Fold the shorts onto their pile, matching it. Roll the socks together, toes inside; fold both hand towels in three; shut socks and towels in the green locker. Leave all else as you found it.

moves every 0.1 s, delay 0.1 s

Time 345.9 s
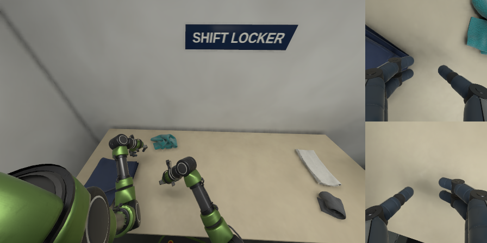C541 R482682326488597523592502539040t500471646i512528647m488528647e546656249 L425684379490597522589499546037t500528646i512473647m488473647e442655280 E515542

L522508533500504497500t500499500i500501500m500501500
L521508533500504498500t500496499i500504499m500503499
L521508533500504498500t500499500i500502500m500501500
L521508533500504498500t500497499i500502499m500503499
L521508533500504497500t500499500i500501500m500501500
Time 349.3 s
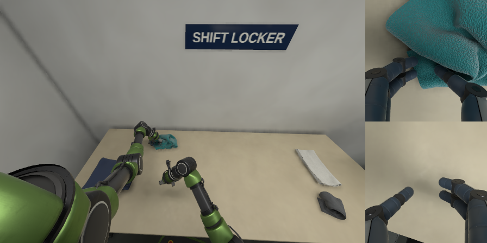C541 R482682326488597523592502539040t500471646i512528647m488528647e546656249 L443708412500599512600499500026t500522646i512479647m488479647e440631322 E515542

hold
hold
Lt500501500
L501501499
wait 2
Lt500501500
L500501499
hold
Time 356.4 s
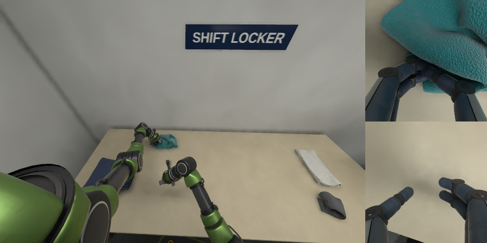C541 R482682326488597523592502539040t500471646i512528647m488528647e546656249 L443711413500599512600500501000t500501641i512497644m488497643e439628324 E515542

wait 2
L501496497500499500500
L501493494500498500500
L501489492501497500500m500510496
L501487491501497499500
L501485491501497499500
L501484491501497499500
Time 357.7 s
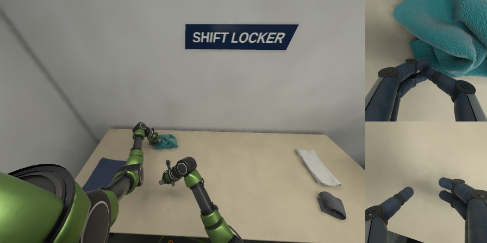C541 R482682326488597523592502539040t500471646i512528647m488528647e546656249 L444702407500599516600498508000t500501641i512497644m488497644e441640312 E515542

Lt500490495i500510496
Lt500495498i500506498m500505498
L501498499499499499500t500497499i500503499m500503499
L501498499498498498500t500503501i500498500m500498500
L501497500497496497500t500511503i500491502m500491502
L501497500497496496500t500510503i500493502m500493502
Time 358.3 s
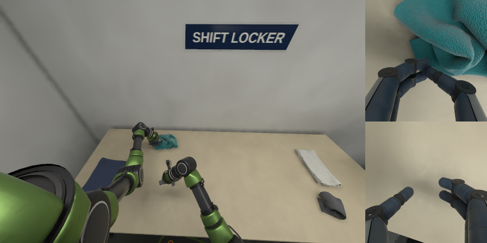C541 R482682326488597523592502539040t500471646i512528647m488528647e546656249 L444702407502599514599497510000t500506643i512494645m488494645e441639312 E515542

L501497500497495496500t500512503i500490502m500490502
L501498500497495496500t500505501i500495501m500495501
L502498500497495496500t500506500i500493500m500493500
L502497500496496496500t500502500i500497500m500498500
L502497500496496496500t500505501i500495500m500495500
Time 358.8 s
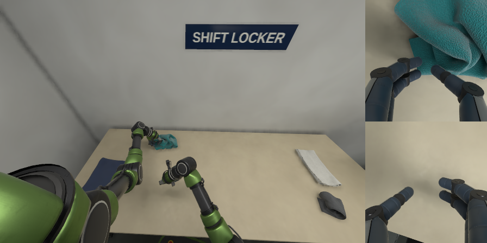C541 R482682326488597523592502539040t500471646i512528647m488528647e546656249 L445701408507599510598491517017t500517645i512484647m488484647e440637314 E515542

L501497501497496496500t500502501i500498500m500498500
L501499500497495496500t500505500i500495500m500495500
L501500501497495496500
L501502501
L501505501
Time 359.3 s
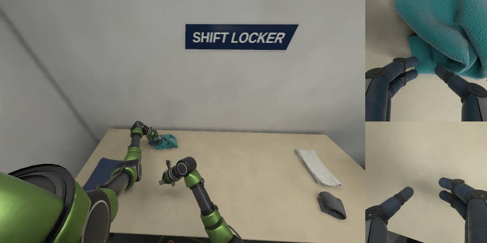C541 R482682326488597523592502539040t500471646i512528647m488528647e546656249 L445701409512599506596487524027t500523645i512478647m488479647e438635317 E515542

L501509501
L501511502
L501512503
L501512503500500500500
L501509502
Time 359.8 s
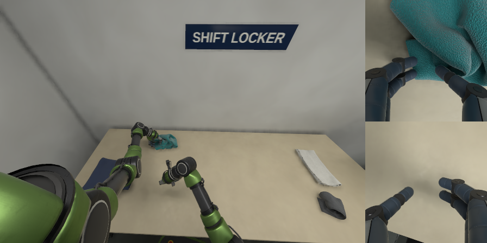C541 R482682326488597523592502539040t500471646i512528647m488528647e546656249 L445706410512599505596487524028t500523645i512478647m488478647e438632320 E515542

hold
hold
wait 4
L502500498
hold
hold
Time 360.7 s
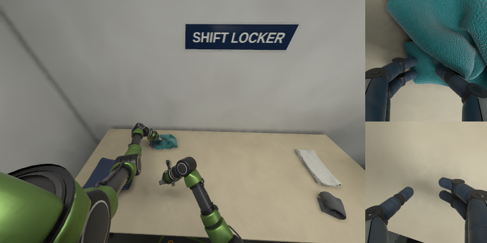C541 R482682326488597523592502539040t500471646i512528647m488528647e546656249 L445708410513599505596487525027t500523645i512478647m488478647e438631321 E515542

Lt500501501
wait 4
L501501499
hold
L501501499
L501501498
hold
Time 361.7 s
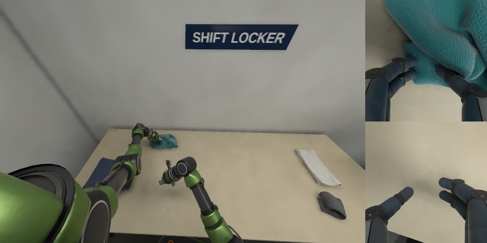C541 R482682326488597523592502539040t500471646i512528647m488528647e546656249 L445708410513599505596486525028t500523646i512478647m488478647e438631322 E515542

L501501498
L501501499t500500499
L501502499
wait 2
Lt500501501
L501501498
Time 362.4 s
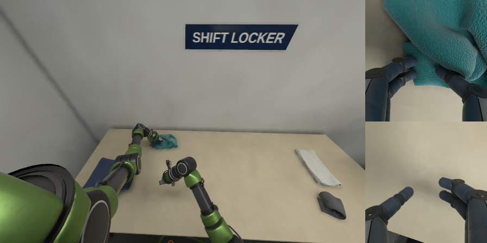C541 R482682326488597523592502539040t500471646i512528647m488528647e546656249 L446709411513599505596486524028t500523645i512478647m488478647e438630322 E515542

L501502498
hold
hold
hold
Lt500501501
L501502499
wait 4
Lt500502501
hold
hold
Lt500499500i500502500m500501500
Lt500495499i500505499m500504499
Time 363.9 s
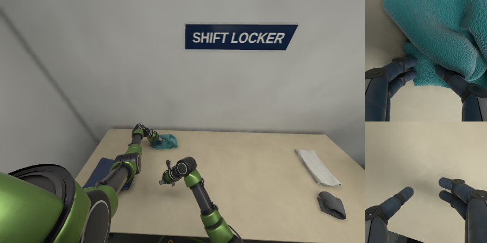C541 R482682326488597523592502539040t500471646i512528647m488528647e546656250 L446709411513599505596486524027t500523645i512478647m488478647e438630323 E515542

Lt500491497i500508498m500507498
L500502498t500490497i500507498m500507498
Lt500489497i500507498m500508498
Lt500491497i500507498m500507498
L500502498t500489496i500509497m500509497
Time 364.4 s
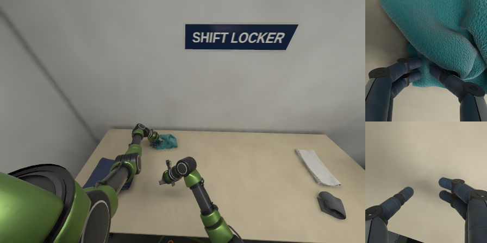C541 R482682326488597523592502539040t500471646i512528647m488528647e546656249 L446709411513599505596486524005t500511642i512488644m488488644e438630322 E515542

Lt500493498i500507498m500507498
Lt500497500i500504500m500504500
L501500499t500500501i500501500m500502500
Lt500502502i500499501m500500501
L501501499t500503502m500499501
Lt500503502i500498501
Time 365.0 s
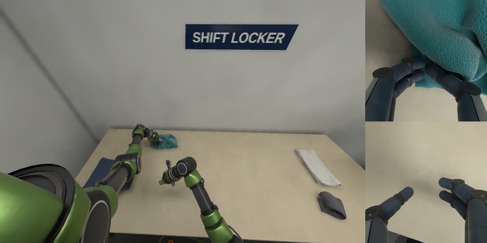C541 R482682326488597523592502539040t500471646i512528647m488528647e546656249 L446710411513599505596487524001t500509642i512491645m488490645e438630323 E515542

L501502499t500503502i500498501m500498501
Lt500503502i500498501
L501502498i500498501
Lt500503501
Lt500503501i500498501m500497501
hold
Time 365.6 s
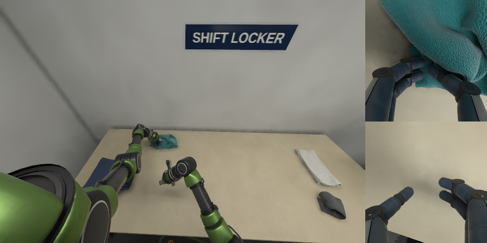C541 R482682326488597523592502539040t500471646i512528647m488528647e546656249 L446710411513599505596486525005t500511644i512489645m488490645e438629323 E515542

Lt500498500i500501500m500500501
Lt500494498i500504499m500504499
Lt500492497i500506498m500505498
L501502498t500489495i500508497m500508497
L501502498t500488494i500509496m500509496
Lt500484492i500512495m500513495
Lt500481489i500514493m500516493
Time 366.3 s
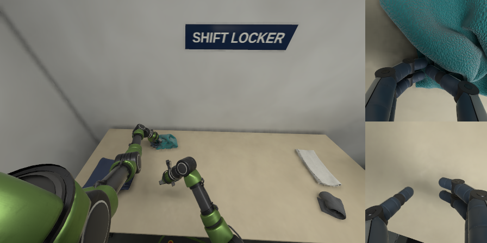C541 R482682326488597523592502539040t500471646i512528647m488528647e546656249 L446710411513599505596487525000t500507642i512494644m488491644e438629323 E515542

hold
L501502498i500512494m500517493
hold
Lt500484491m500517492
hold
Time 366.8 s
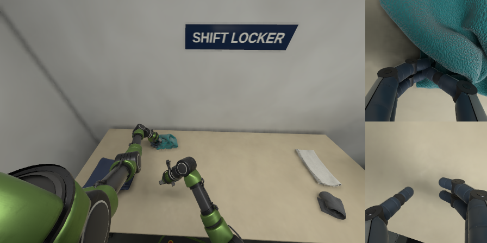C541 R482682326488597523592502539040t500471646i512528647m488528647e546656249 L446711411512599505596487525000t500502640i512498643m488493644e438629323 E515542

Li500511495
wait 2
L501496497501500502500
L502492495502500505500
L502488494503501507500
L502486494503501507500i500512494
L502484494503501507500m500514493
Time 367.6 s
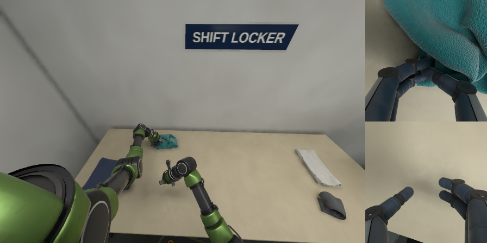C541 R482682326488597523592502539040t500471646i512528647m488528647e546656249 L446708410506600508597492524000t500501640i512498643m488495644e440635317 E515542

L502483494503500507500
L503483493504499505500t500486492
L503483491505498502500
L503483490506498500500
L503483489506498500500t500485492
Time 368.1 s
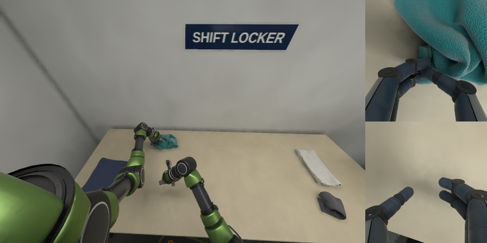C541 R482682326488597523592502539040t500471646i512528647m488528647e546656249 L447701407500599514597496525000t500501640i512498643m488496644e443642309 E515542

L504482489506498500500
L504482488506498499500m500514493
L504482489506498499500i500513494
L504484489506498499500
L503488492t500485491m500515493
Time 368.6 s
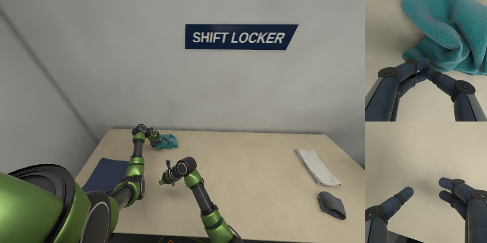C541 R482682326488597523592502539040t500471646i512528647m488528647e546656249 L448694403501597522596493527000t500501640i512498643m488496644e444647301 E515542

hold
Li500513493
Lt500484491m500515492
hold
Li500514493
Lt500484490
